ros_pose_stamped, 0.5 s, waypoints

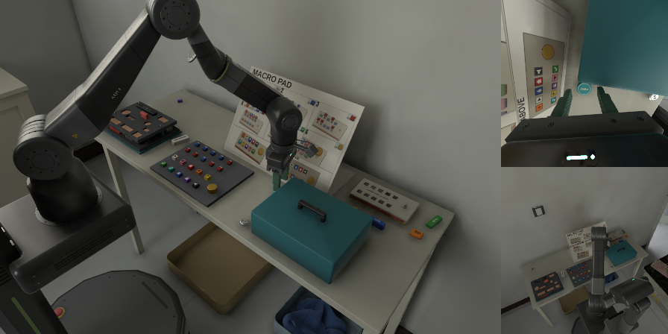R 540 -330 49, 0 0 -100, -96 -28 0, 48. Base. Camera -122 -829 759, 57 54 -62, 68 -73 -1
pose: {position: {x: 0.5399, y: -0.3301, z: 0.0493}, orientation: {x: 0.799, y: -0.602, z: -0.002, w: 0.000}}
gripper: {position: 0.0479}
base: {forward: 0.0000, left: 0.0000, turn_left: 0.000}

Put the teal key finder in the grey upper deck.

pose: {position: {x: 0.5398, y: -0.3239, z: 0.0247}, orientation: {x: 0.799, y: -0.602, z: -0.002, w: 0.000}}
base: {forward: 0.0000, left: 0.0001, turn_left: 0.000}
